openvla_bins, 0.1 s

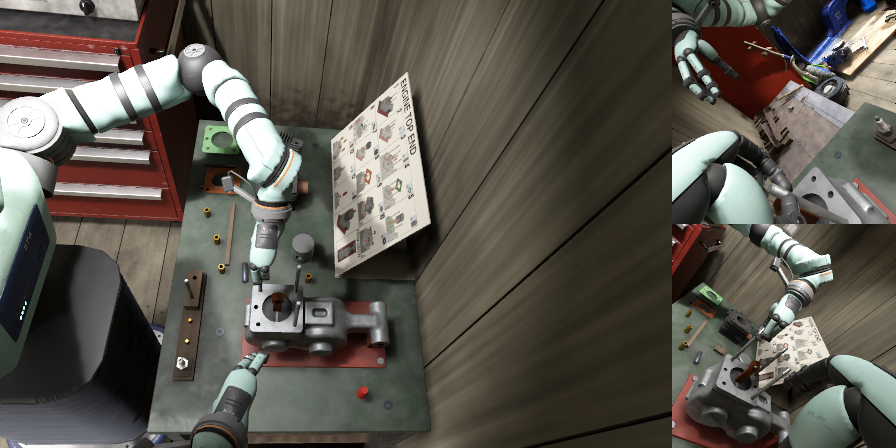R -133 239 678, -6 34 94, 37 -87 33, 81, tips 13 -10 103, 18 89 104, 3 90 105. L -134 85 846, -13 55 83, 1 -83 55, 0, tips 15 -30 90, 16 -46 92, 6 -37 53. Base. Camera 1797, 13 -51 -85

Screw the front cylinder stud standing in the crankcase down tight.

128 128 128 128 128 128 255 128 128 128 128 128 128 128 128 128 128 129 128 125 140 147 0 128 128 128 128 128 128 128 128 128 128 128 128
